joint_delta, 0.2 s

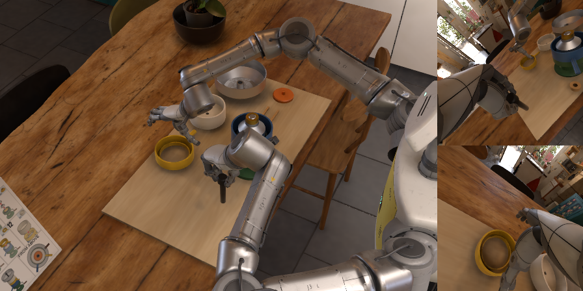R joints 99 50 -112 69 -98 50 -111, 787 -250 120, -2 0 -100, 94 -35 -1, 104, tips 6 -39 115, 25 142 112, 6 142 112, -11 143 108. L joints 86 54 -59 131 72 -82 68, 550 32 304, 0 0 -100, -87 50 0, 20, tips 15 -30 134, 26 -67 135, 7 -66 135, -11 -47 60. Torso joints 643. Base. Camera 314 924 1396, 18 -67 -72, -97 -25 -1

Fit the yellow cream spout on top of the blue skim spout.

R464486494483483437479500t500500500r500500500 L501500501501501500500485t496479494i499511497m499510496r500501500 B500500500
